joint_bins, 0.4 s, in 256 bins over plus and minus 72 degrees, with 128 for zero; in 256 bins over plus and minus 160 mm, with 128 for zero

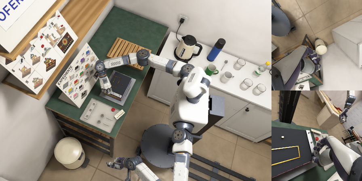R joints 74 23 -83 45 117 -89 -108, 604 -154 90, 0 4 -100, -58 81 3, 24, tips 16 27 124, 24 66 125, 6 66 125, -10 40 66, -21 39 59. L joints 48 95 -74 131 46 -43 -125, 463 403 159, 95 -3 -31, 31 1 95, 10, tips 15 -34 124, 24 -59 125, 7 -60 125, -10 -40 66, -21 -39 59. Torso joints 778. Camera 398 645 1703, -1 -46 -89, -98 -17 10

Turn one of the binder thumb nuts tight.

125 146 127 157 129 161 169 29 128 137 126 127 123 126 128 123 127 128 128 128 128 128 127 128 128 128 128 128 128 128 26 128 128 128 128 128 128 128 128 128 128 128 128 128 128 128 127
